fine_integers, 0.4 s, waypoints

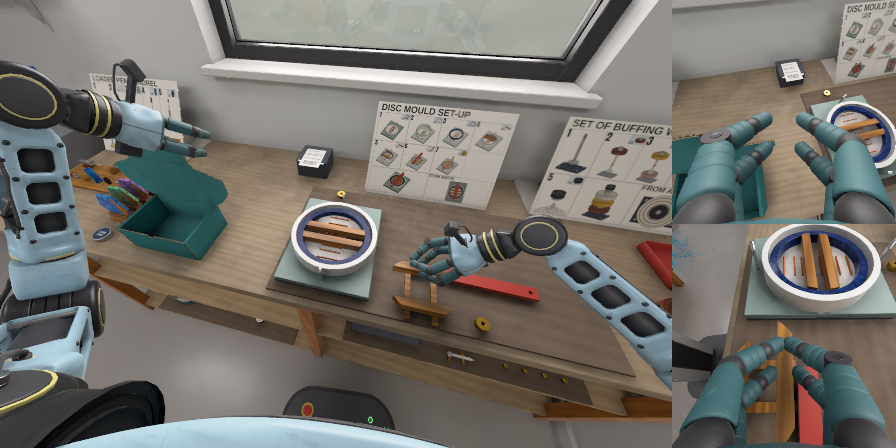R 420 -153 100, 8 68 -73, 99 -12 0, 0, tips 19 -6 130, 19 7 130, -19 16 131, -19 -15 131. L 521 350 321, 72 -26 -64, -35 -94 0, 24, tips 19 20 131, 19 -20 131, -19 -20 131, -19 20 131. Base. Camera 129 9 557, 65 8 -76, 12 -99 0
42048,-15303,9989,-19009,-16869,-7527,0,1850,-595,13002,1857,651,13018,-1857,1606,13082,-1857,-1463,13100,52077,34962,32073,26780,-4826,12536,2365,1858,2009,13112,1857,-1976,13122,-1857,-2046,13135,-1857,2023,13141,0,0,0

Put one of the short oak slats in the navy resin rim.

48614,-6313,12026,-18984,-16858,-7531,0,1850,175,12497,1857,-649,12174,-1857,-124,12292,-1857,318,12314,52178,35028,32010,26773,-4823,12526,2352,1858,2009,13144,1857,-1976,13118,-1857,-2042,13138,-1857,1990,13146,-9,-3,0
